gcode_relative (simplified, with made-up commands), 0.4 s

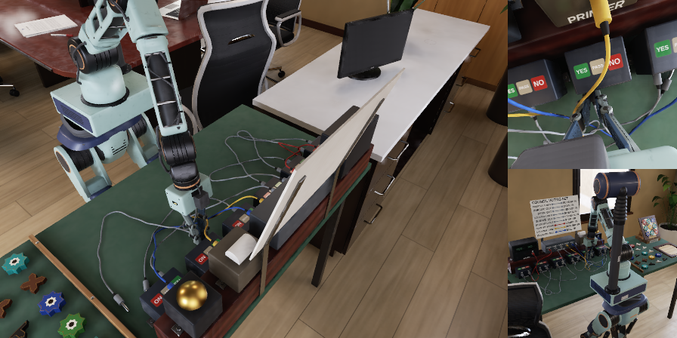R 562 -133 48, 16 -1 -99, -2 -100 1, 12. Base. Camera 1016 -535 833, -43 60 -67, 79 61 3

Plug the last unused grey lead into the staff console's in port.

G91 G1 X-4.7 Y-0.5 Z-0.3 A-0.1 B0.2 C-0.1 S27.7
